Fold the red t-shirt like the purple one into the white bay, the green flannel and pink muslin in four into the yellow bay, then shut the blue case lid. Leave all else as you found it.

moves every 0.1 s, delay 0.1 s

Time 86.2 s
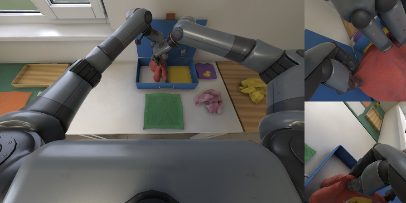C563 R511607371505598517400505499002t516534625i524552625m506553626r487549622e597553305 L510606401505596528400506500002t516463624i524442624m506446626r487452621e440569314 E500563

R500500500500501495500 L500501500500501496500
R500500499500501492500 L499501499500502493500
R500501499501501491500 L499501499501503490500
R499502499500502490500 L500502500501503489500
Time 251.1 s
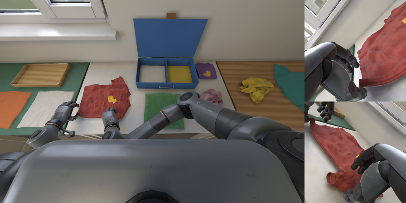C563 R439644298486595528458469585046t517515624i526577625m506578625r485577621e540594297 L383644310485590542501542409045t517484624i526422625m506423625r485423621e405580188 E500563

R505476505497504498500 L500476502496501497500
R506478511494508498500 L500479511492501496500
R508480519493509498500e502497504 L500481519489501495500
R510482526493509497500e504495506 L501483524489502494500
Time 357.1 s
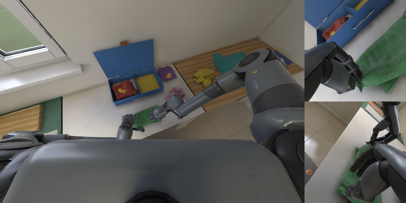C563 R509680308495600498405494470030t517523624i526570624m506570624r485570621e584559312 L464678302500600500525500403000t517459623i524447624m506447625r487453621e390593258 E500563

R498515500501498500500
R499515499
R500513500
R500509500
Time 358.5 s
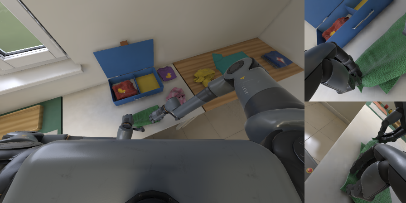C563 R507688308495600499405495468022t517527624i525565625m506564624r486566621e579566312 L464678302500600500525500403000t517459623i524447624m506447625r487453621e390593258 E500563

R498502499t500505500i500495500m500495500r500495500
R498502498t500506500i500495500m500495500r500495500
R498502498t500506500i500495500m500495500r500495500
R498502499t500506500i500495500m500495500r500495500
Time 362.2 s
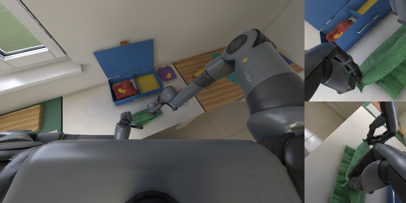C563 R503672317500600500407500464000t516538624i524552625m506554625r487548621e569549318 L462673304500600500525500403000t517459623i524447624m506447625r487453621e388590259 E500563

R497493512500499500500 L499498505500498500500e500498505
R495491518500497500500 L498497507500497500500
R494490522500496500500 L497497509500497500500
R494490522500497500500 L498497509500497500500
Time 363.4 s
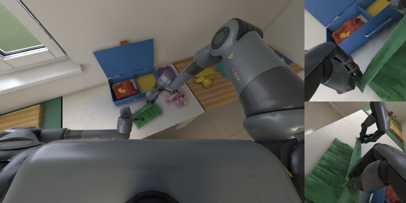C563 R500665335500600500412500452000t516539624i524552625m506554626r487548621e556543320 L462671311500600500539500408000t516459623i524447624m506447625r487453621e390591261 E500563

R505500504500497499500 L501501500500496500500
R506502501500497500500t505533484 L502502499500496500500
R507505498500497500500 L503504497500496500500
R509508494500497500500e511508499 L503507495500496501500
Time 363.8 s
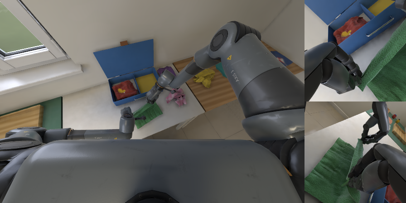C563 R501666336500600500415500448000t516539624i524552625m506554626r487548621e556544320 L463671311500600500544500410000t516459623i524447624m506447625r487453621e392593262 E500563

R510510492500497500500e514512499 L504508493500496501500
R511511491501497500500e514513499 L505509492500497500500m500511494
R510512490501498500500e514512498 L505510492500497500500
R508511490500499500500e513513498 L504509492
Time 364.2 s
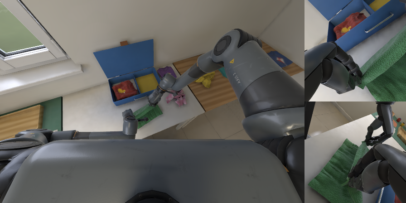C563 R505671332500600500418500443000t516540624i524552625m506555626r487548621e560549319 L465675309500600501548500413000t516459622i524447624m506447625r487453621e395597261 E500563

R507511491e513512497 L502508493499499500500
R506511492e511512497 L502508493499499500500
R506511492e512512496 L502508493500499501500
R506511492e511513496 L502508493
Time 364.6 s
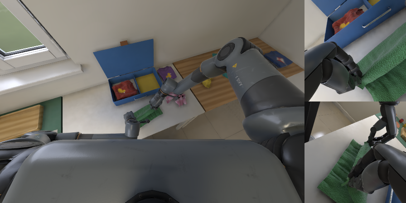C563 R508675328500600500418500443000t516540624i524552625m506554626r487548621e566554318 L467678306500600500550500414000t516459622i524447624m506447625r487453621e397599260 E500563

R506511491e510513496 L503508494
R504509493e509511496 L501507495500499500500
R503506496e507508497 L500504496
R502503498e505505498 L500502498
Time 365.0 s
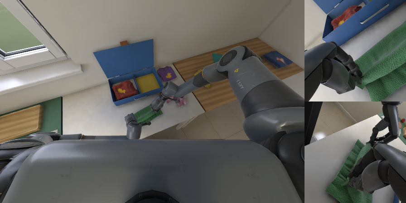C563 R509679325500600500418500443000t516540624i524552625m506554626r487548621e570559316 L468681304500600500551500414000t516459622i524447624m506447625r487453621e399601259 E500563

Re502501499
hold
hold
hold
R501502499 L499502499
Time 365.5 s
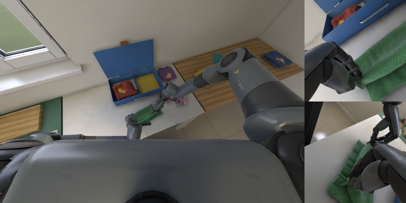C563 R510680324500600500418500443000t516540624i524552625m506554626r487548621e571560316 L468681304500600500552500414000t516459622i524447624m506447625r487453621e400602259 E500563

R501503498 L500503498
R502505496e506507497 L501504496
R503506495e508509496 L501505496
R503507495 L501506496
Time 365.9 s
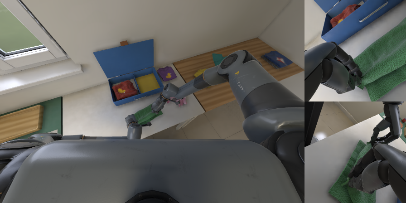C563 R510681323500600500418500443000t516540624i524552625m506554626r487548621e572562315 L469682303500600500552500414000t516459622i524447624m506447625r487453621e400602258 E500563

R502507496 L501506496
R502507495 L501506495
R503507495 L501506495
R503505496 L501505497
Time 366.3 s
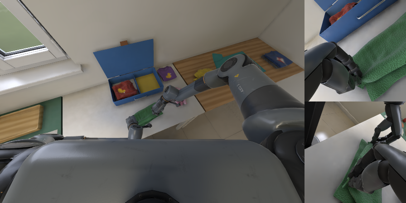C563 R511685321500600500418500443000t516540624i524552625m506554626r487548621e573565314 L469685301500600500551500414000t516459622i524447624m506447625r487453621e401603258 E500563

R502504497 L501503498
hold
L500501499
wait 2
R502500500t505529487i499485493m500490495r500502500 L500501499t504476489i499513494m500509495r500498500
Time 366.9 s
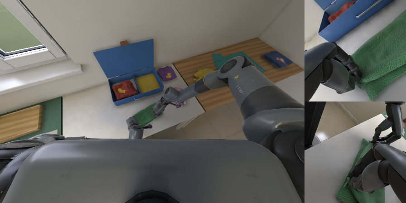C563 R512686320500600500418500443000t516540624i524552625m506554626r487548621e574566314 L470686301500600500551500414000t516459622i524447624m506447625r487453621e402604257 E500563

R503500501t502511494i500498497m500501497r499511501 L501500498t502492496i500501498m500498498r499493500
R503500502t501490499i501513500m500512499r498523502 L501500497t501512500i501487500m500489499r498483501
R503500502t501482500i502518500m500512499r499516500 L501500497t500520502i501485501m500484500r498482500
R502500502t501480501i502518500m500515500 L501500497t500523502i502483501m500484500
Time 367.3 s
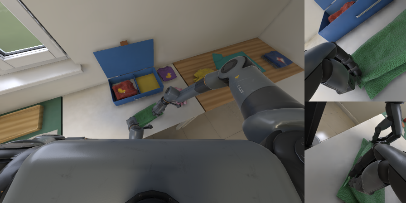C563 R512686320500600500418500443001t516540623i524556625m506558624r486558622e574566313 L470686300500600500551500414000t517458621i524443624m506443624r487446621e402604257 E500563

R502499501t500487500i501510499m500509500r499506499 L502499497t500514501i501490500m500491500r499492499
R502499501t500496500i500503500m500504500 L502499498t500504500i500496500r499494500
R502500502i500499500 L502500498t500499500
R502500502t500501500 L502500497i500501500
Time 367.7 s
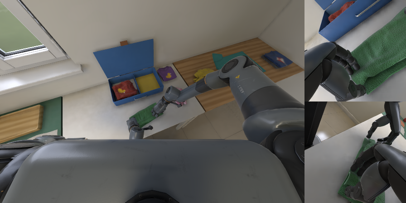C563 R514686321500600500418500443034t517521623i526572624m506572624r485570621e574566313 L471686299500600500551500414034t517479623i526428624m506429625r485431621e402604256 E500563

R502499501t500501500 L502500497i500501500
R502499501 L502499497
R502500501
L501500499
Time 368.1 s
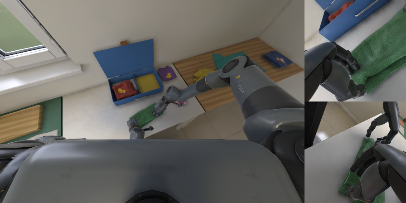C563 R514685321500600500418500443033t517522623i526571625m506571624r485572621e575565313 L471686298500600500551500414032t517478624i526429625m506429625r485429621e403605256 E500563

hold
hold
hold
R500493500 L499493500500501500500
R501485500 L499486500500502500500e493493504
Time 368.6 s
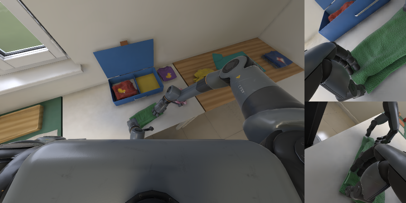C563 R515686322500600500418500443033t517522623i526571625m506571624r485572621e575566313 L472686297500600500551500414032t517478624i526429625m506429625r485429621e403605256 E500563

R501480499 L499480500500504500500
R500478498 L498478501500506500500
R500481498501500500500 L497480502500510500500
R500486498 L496485503500514500500
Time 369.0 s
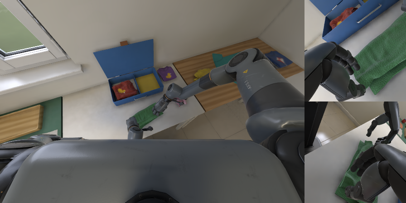C563 R515678321500600500418500443033t517522623i526571625m506571624r485572621e577558314 L471678297500600500546500411032t517478624i526429625m506429625r485429621e399601257 E500563

R500489497501500501500 L496488504500516500500
R499490498501501501500 L496488505500516500500e483479510
R498491497501501501500 L495489505500516500500
R498492496 L494491507500517500500
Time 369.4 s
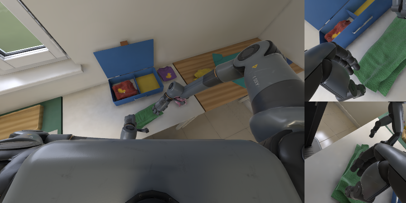C563 R515672320499600502418500443033t517522623i526571625m506571624r485572621e580554314 L469672299500600500525500403032t517478624i526429625m506429625r485429621e392593260 E500563

R498493496502500500500 L493492508500517500500
R498494496502500500500 L492493509500516500500
R497496496502501501500 L492494510499516499500
R497497495 L492496510499515499500
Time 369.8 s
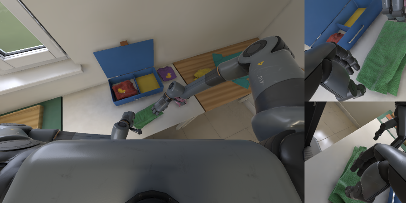C563 R514669319499600505417501444033t517522623i526571625m506571624r485572621e582551314 L466668303499600501499501400032t517478624i526429625m506429625r485429621e385583263 E500563

R498498496501500501500 L493498508500512500500
R499499497 L494499506500509500500e495486505
R499500498 L496500504500505500500
L499500502
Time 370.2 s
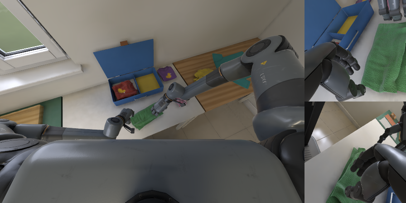C563 R513668317497600506417501444033t517522623i526571625m506571624r485572621e583550314 L463667306500600500480500402032t517478624i526429625m506429625r485429621e381575264 E500563

hold
hold
R499500499t500496500i500504500m500504500r500504500 L501500504500503500500t500504500i500496500m500496500r500496500
R497500498501500500500 L501500508500507500500
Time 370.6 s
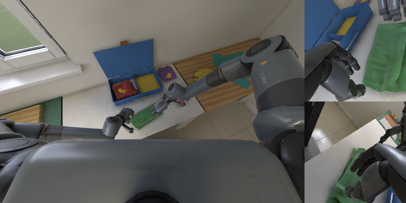C563 R513668317497600506417501444033t517522623i526571625m506571624r485572621e583550314 L463667307500600500478500402032t517478624i526429625m506429625r485429621e381574265 E500563

R495501498 L502500513500511499500
R493502497501501500500 L504501516499514499500
R492503497501501501500 L506501517499516499500
R492503497 L507501517499516499500
